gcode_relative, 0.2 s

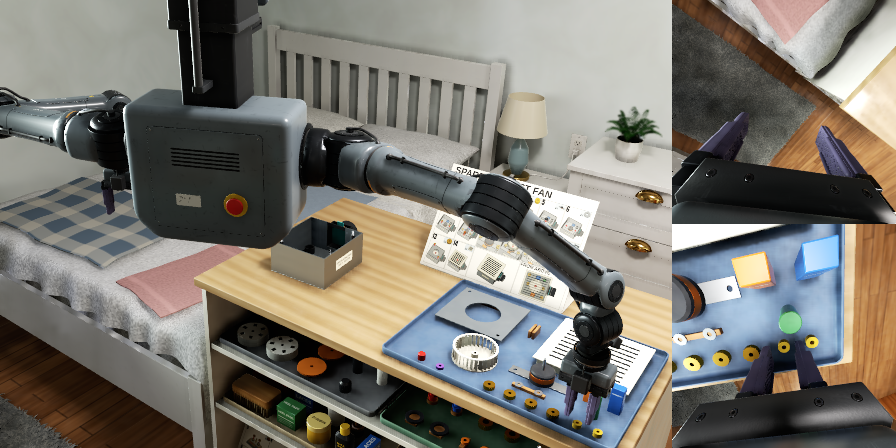R -59 -750 41, 0 -1 -100, -43 -90 0, 32. L 331 401 181, 1 0 -100, 0 -100 0, 94. Base. Camera -1273 -488 1004, 88 18 -44, 20 -98 2

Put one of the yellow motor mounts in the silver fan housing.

G4 P0
